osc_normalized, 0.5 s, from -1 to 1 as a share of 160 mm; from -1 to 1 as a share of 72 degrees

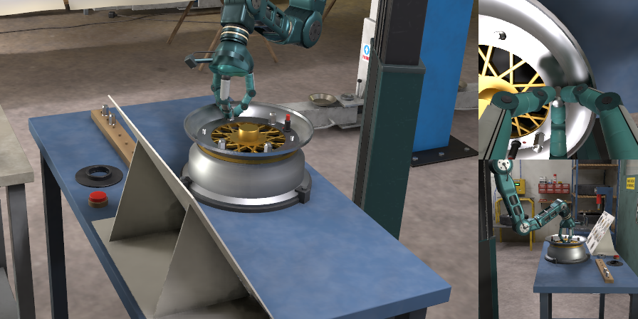R 301 348 130, -1 0 -100, -25 -97 0, 9, tips 0 -12 151, 10 6 151, -12 7 151. Base. Camera 264 2001 813, 1 -90 -44, -100 -3 4

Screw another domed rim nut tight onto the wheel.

[-0.003, 0.000, 0.052, -0.001, 0.000, 0.440, 0.79, 0.000, -0.133, 0.060, 0.150, 0.088, 0.093, -0.160, 0.093, 0.092, 0.000, 0.000, 0.000]
